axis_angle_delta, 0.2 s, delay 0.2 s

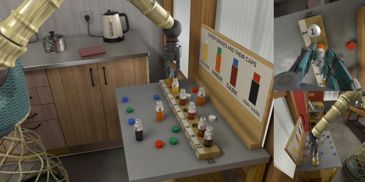R 842 -314 965, -1 0 -100, 60 -80 0, 28. Base. Camera 126 -1179 1497, 44 76 -49, 84 -53 -7

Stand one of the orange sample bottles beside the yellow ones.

position: 0.0 0.0 -2.1; gripper: 1.8
base: 0.0 0.0 0.0
